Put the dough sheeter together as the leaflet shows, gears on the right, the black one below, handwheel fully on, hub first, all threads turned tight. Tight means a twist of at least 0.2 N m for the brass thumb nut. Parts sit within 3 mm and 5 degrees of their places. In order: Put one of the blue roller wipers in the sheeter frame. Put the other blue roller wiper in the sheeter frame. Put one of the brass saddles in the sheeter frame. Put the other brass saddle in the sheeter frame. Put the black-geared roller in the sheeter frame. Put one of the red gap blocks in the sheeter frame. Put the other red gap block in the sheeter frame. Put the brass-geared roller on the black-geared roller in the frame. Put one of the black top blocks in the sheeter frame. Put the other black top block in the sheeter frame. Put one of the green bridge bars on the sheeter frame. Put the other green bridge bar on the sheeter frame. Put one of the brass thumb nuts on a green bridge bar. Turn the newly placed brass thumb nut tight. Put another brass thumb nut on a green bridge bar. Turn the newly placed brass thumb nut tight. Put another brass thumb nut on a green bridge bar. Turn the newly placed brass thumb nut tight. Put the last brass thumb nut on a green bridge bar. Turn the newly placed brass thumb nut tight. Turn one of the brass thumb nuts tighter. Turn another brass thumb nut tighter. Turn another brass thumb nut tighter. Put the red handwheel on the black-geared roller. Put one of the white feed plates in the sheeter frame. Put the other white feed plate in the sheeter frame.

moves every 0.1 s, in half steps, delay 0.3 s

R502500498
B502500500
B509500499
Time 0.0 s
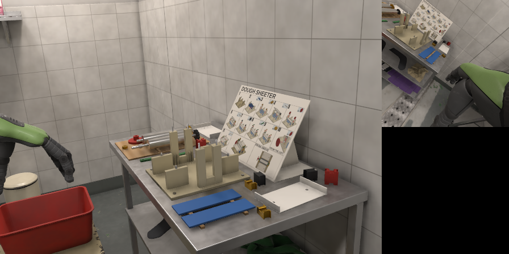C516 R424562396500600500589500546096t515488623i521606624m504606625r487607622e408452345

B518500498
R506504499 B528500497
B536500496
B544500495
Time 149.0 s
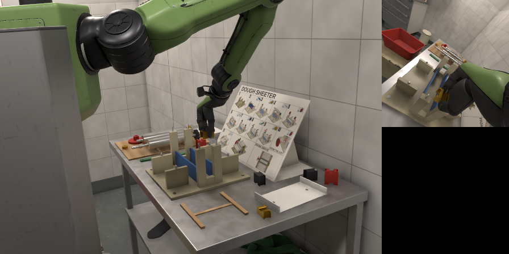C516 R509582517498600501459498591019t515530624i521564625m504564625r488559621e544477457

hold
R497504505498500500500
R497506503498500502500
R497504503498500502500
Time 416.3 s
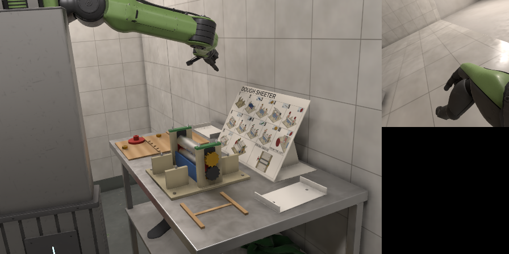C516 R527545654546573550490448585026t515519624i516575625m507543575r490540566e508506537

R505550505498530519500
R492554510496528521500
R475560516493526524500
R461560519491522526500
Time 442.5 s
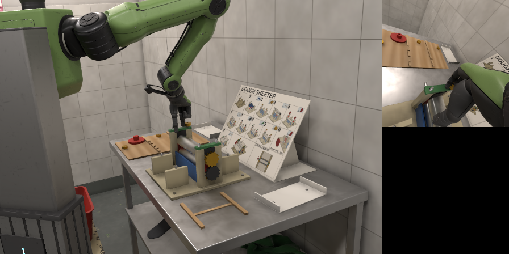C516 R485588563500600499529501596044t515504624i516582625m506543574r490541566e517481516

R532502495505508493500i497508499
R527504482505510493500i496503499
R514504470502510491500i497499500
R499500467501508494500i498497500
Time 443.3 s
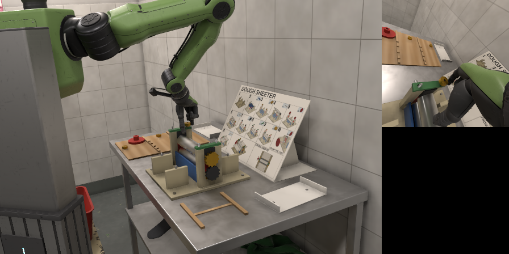C516 R491589561507600501535496594050t515504624i512595624m506543574r490541566e519485511

R468498513496488511500i504494501
R467498526494486509500
R483496536495488505500i504502501
R503498534i503508500
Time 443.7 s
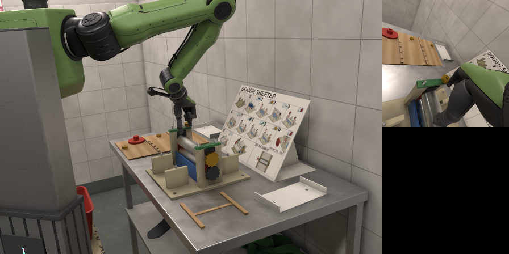C516 R488589560502600500533499594045t515504624i513584625m506543574r490541566e518483513

R525502519502498500500i501510500
R534504505503502497500
R531502504505502497500i499504499
R519500504503502497500i498500500
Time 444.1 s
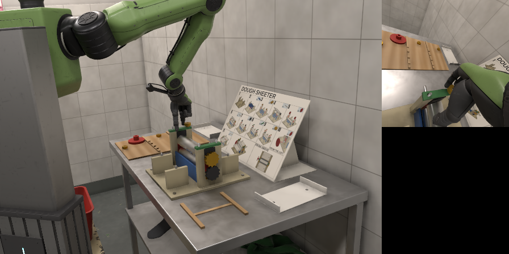C516 R486588567500600498528502596046t515504624i517586626m506543574r490541566e516479520

R509500502i498499500
hold
hold
R500498498
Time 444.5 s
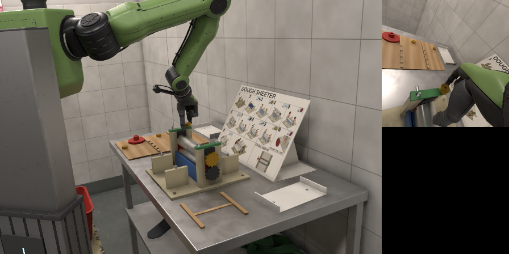C516 R492589568502600501530499595048t515504624i516591626m506543574r490541566e517480517

hold
hold
hold
hold
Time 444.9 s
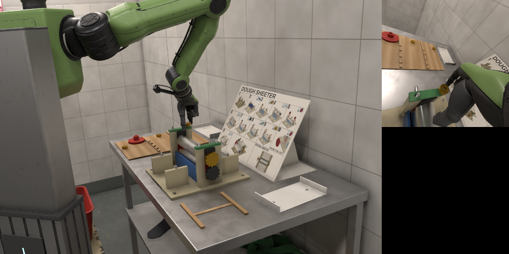C516 R492589568502600501530499595048t515504624i515590626m506543574r490541566e517480517

hold
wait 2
R483498489498498502500
R470498484497496503500
R485498487
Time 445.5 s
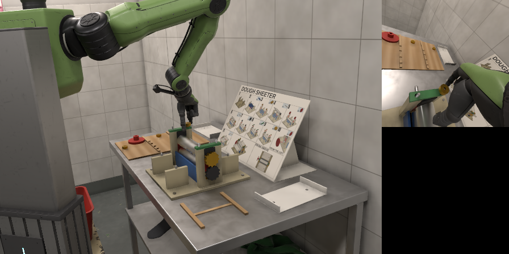C516 R492589568502600501530499595048t515504624i515590626m506543574r490541566e517480517

R503500493500500498500i500496500
R512500491501504496500i500494500
R516500486503506495500i500493500
R512502481503506495500
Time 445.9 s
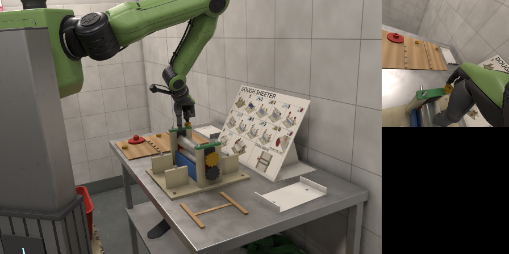C516 R489588566501600499528500596050t515504624i515594625m506543574r490541566e516480518

R508502478501506494500i499491501
R498500474499506496500
R493500475499504496500i500490501
R498500480501504496500
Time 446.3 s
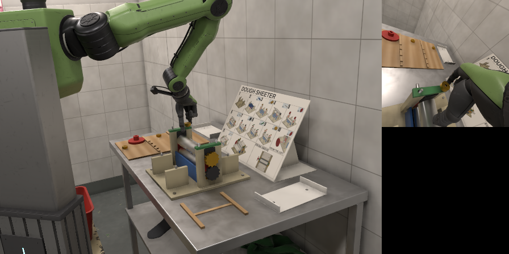C516 R492589565505600501532497595050t515504624i515593624m506543574r490541566e518483513

R506500491501504496500i502492501
R512500516502498502500i502496501
R509498541500490508500i501503500
R484498540495486513500i500506499
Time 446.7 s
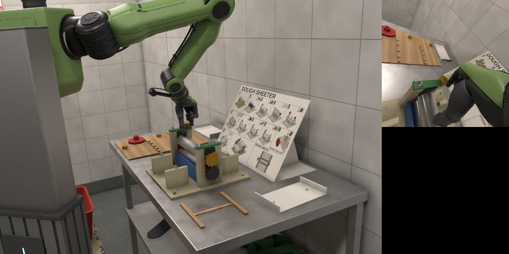C516 R492589561508600501535496594046t515504624i513587625m506543574r490541566e519484511

R462496522493486514500i500506499
R467496499i500503500
R486496481500500500500
R506500480502504498500
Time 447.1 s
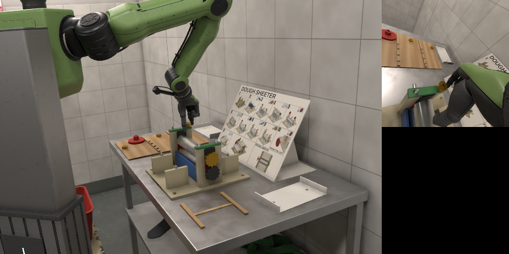C516 R491589568502600500529500596047t515504624i515588625m506543574r490541566e515479520

R517500492503504497500i500498500
R522502495503506495500
R518502490503506493500i498494500
R512502481503506493500i498493500
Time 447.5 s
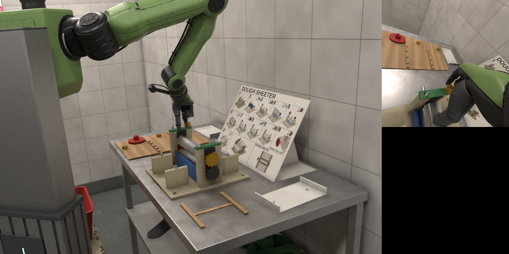C516 R488588566501600499528500596050t515504624i517594625m506543574r490541566e516480517

R507500476501506494500
R498500474501506496500i499491501
R493500475500504498500i500491501
R500500480499504496500i501490501
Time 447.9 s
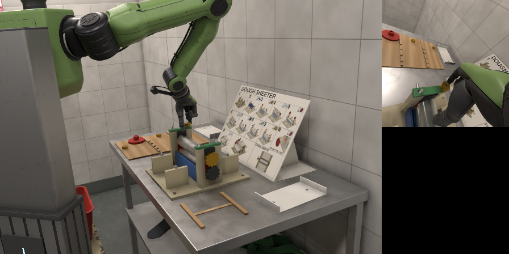C516 R491589565505600501531498595050t515504624i515594625m506543574r490541566e518482514

R508500490501504496500i502492501
R510500516500498502500i502496500
R507498541500490508500i501503500
R486496540496486511500i501506500
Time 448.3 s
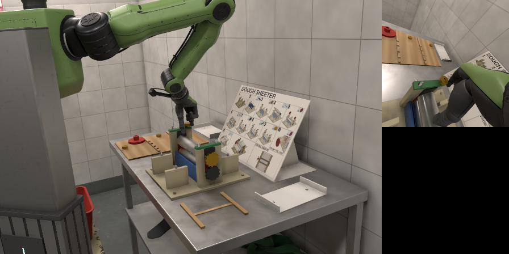C516 R492589561508600501535496594046t515504624i513587625m506543574r490541566e519485510

R464496522493486514500i501507500
R467496499
R486496483500500500500i500501500
R504500483503504497500
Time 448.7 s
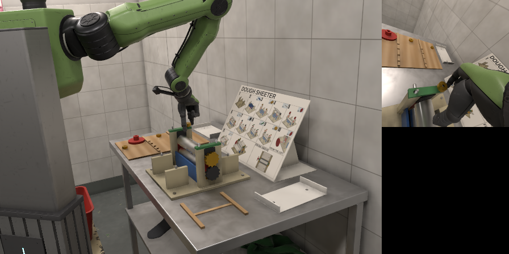C516 R491589568502600500528500596047t515504624i515588625m506543574r490541566e515479520

R516502490503504497500i500499500
R521502493503506495500i498496500
R518502490503506493500i498494500
R512502481503506493500i498493500
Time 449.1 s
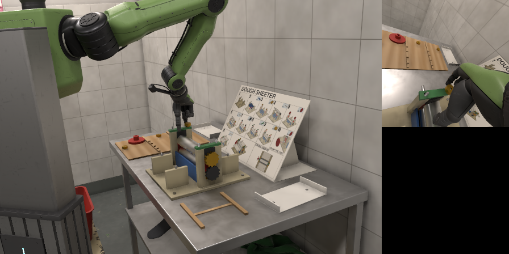C516 R488588566500600499527501596049t515504624i516593625m506543574r490541566e516480518

R507500476501506494500i498493500
R498500474501506496500i499491501
R493500475499504496500i500491501
R500500480499504496500
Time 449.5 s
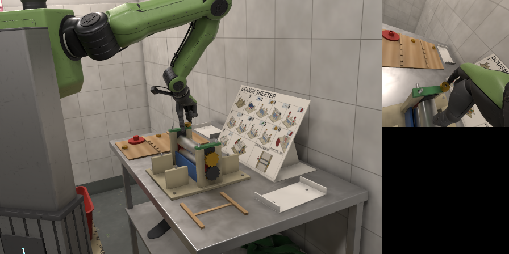C516 R492589565505600501531497595050t515504624i515594625m506543574r490541566e518483513

R508500490501504496500i502492501
R512500518500498502500i502496500
R507498541500490508500i501503500
R484496540495486513500i501505500
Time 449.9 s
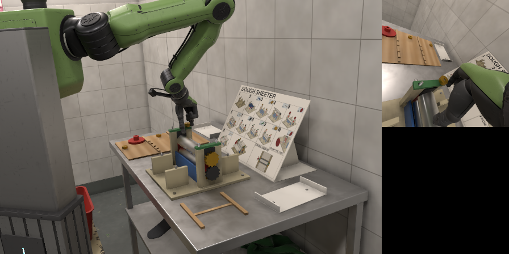C516 R492589561508600501535496594046t515504624i513586625m506543574r490541566e520485510

R462496524493486514500i500506500
R469496509493492508500i500503500
R487496499498498502500i500501500
hold
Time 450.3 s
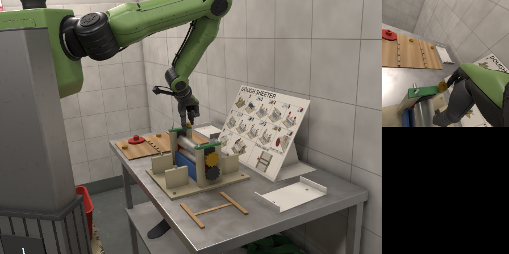C516 R492589567503600501529499596046t515504624i515587625m506543574r490541566e517480517

hold
hold
hold
hold
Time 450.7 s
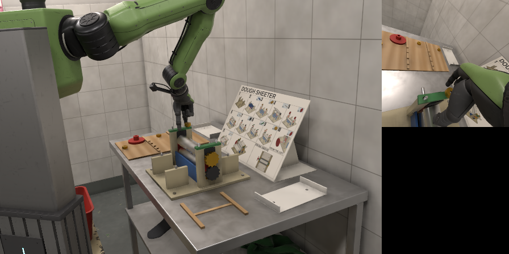C516 R488588568499600498526502597048t515504624i515590626m506543574r490541566e514478522

R500498498
hold
hold
hold
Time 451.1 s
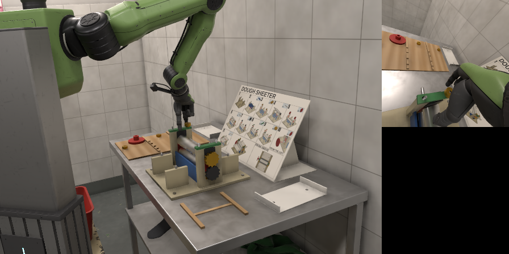C516 R488588569499600498526502597048t515504624i515590626m506543574r490541566e514478522

R499500488
R499500478502504498500
R506500482503504495500
R513500493501504496500
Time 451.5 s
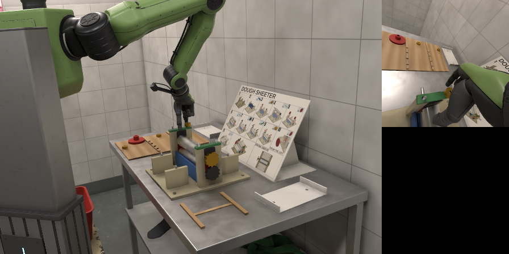C516 R488588569499600498526502597048t515504624i515590626m506543574r490541566e514477522

R517502494503506495500i498495500
R518502488503506495500i498494500
R512500481503506495500
R505500476501506494500i499493500
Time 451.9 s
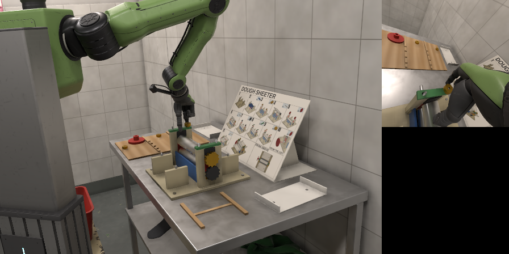C516 R489588567502600500528500596049t515504624i516593625m506543574r490541566e516480518

R497500476499506496500
R491500477499504496500i500493501
R498500482499504496500i502494501
R508500490501502496500i502494501
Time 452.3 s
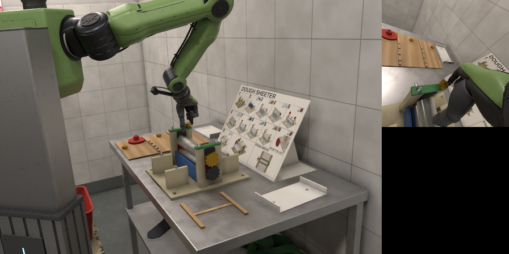C516 R492589564506600501533497594049t515504624i513592625m506543574r490541566e518483513

R511500514500496502500i502495501
R506498540500490508500i501501500
R484498540495486513500i500504500
R462496524493488514500
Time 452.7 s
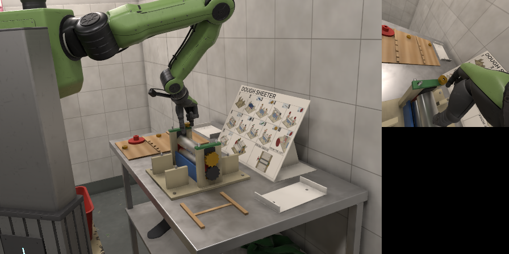C516 R493589561509600502535495594046t515504624i515585626m506543574r490541566e519484511

R467496499i500503500
R486498481500500500500
R506498480503502497500
R517500492503504497500i500499500
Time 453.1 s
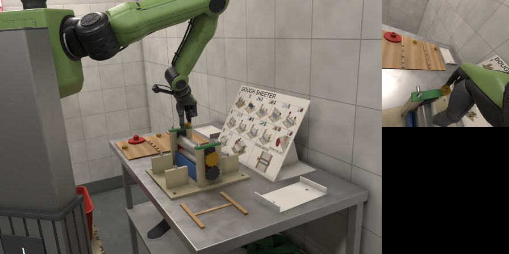C516 R489589569500600499527501596047t515504624i515588626m506543574r490541566e515479520

R522502495503506495500i498495500
R518502488503506493500i498494500
R510500481503506493500
R503500477501506496500i499494500
